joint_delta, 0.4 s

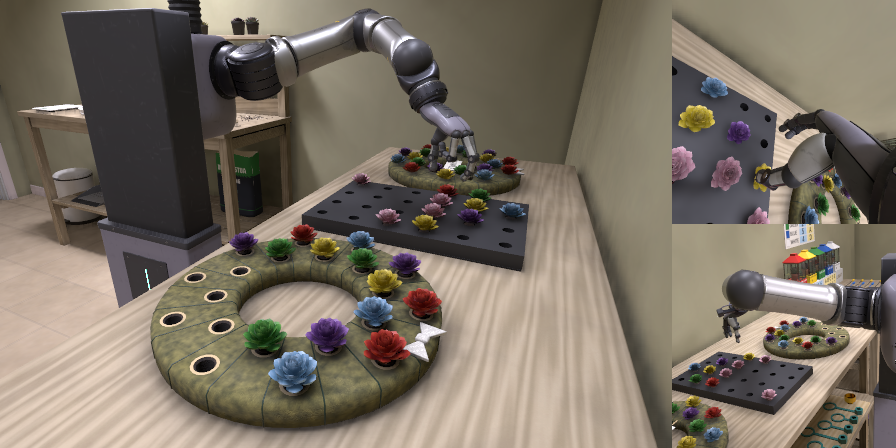R joints 112 31 -96 118 100 -46 -42, 12 -594 992, 0 0 -100, -48 -88 0, 59, tips 13 4 104, 20 76 106, 5 75 105, -8 34 55. Torso joints 769. Base. Camera -698 -695 1177, 84 38 -39, 41 -91 1

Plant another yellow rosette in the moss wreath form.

R419464634390419589756501t500500500m500500500r500500499 B500500500
